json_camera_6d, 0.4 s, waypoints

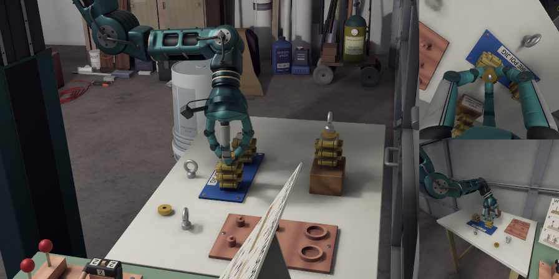R 42 32 1264, 6 91 42, 13 -42 90, 23, tips 0 -19 152, 18 10 153, -17 10 152. Base. Camera 647, -5 -91 -42
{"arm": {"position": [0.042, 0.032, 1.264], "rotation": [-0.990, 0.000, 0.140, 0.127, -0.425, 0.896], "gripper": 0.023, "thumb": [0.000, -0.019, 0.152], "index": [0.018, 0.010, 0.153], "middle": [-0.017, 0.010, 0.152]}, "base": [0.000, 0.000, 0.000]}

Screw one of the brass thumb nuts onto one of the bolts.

{"arm": {"position": [0.043, 0.032, 1.265], "rotation": [-0.533, -0.331, 0.779, 0.844, -0.267, 0.464], "gripper": 0.009, "thumb": [0.000, -0.008, 0.147], "index": [0.003, 0.002, 0.144], "middle": [-0.004, 0.003, 0.145]}, "base": [0.000, 0.000, 0.000]}
